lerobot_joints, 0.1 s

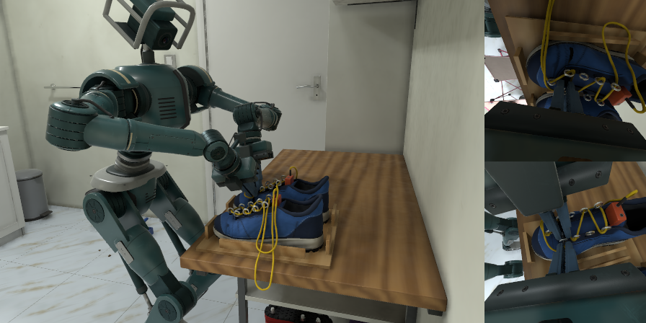R joints 89 62 -105 115 -76 37 -55, 436 -139 87, 19 64 -74, 97 1 25, 4. L joints 70 8 -77 98 58 -83 -7, 436 -104 89, 25 -30 -92, 96 1 26, 7. Torso joints 312. Base. Camera 802 -1015 435, -39 88 -27, 92 40 -3
{"right_j1.pos": 89.1, "right_j2.pos": 62.5, "right_j3.pos": -105.5, "right_j4.pos": 115.5, "right_j5.pos": -75.9, "right_j6.pos": 37.3, "right_j7.pos": -54.7, "right_grip.pos": 3, "left_j1.pos": 70.0, "left_j2.pos": 7.8, "left_j3.pos": -77.5, "left_j4.pos": 97.7, "left_j5.pos": 57.8, "left_j6.pos": -82.6, "left_j7.pos": -6.5, "left_grip.pos": 6, "t1.pos": 312.2, "forward.pos": 0.0, "left.pos": 0.0, "turn_left.pos": 0.0}

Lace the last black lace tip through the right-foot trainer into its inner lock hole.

{"right_j1.pos": 89.0, "right_j2.pos": 62.4, "right_j3.pos": -105.5, "right_j4.pos": 115.5, "right_j5.pos": -75.9, "right_j6.pos": 37.3, "right_j7.pos": -54.7, "right_grip.pos": 0, "left_j1.pos": 70.0, "left_j2.pos": 7.9, "left_j3.pos": -77.5, "left_j4.pos": 98.0, "left_j5.pos": 57.7, "left_j6.pos": -82.6, "left_j7.pos": -6.3, "left_grip.pos": 0, "t1.pos": 312.2, "forward.pos": 0.0, "left.pos": 0.0, "turn_left.pos": 0.0}
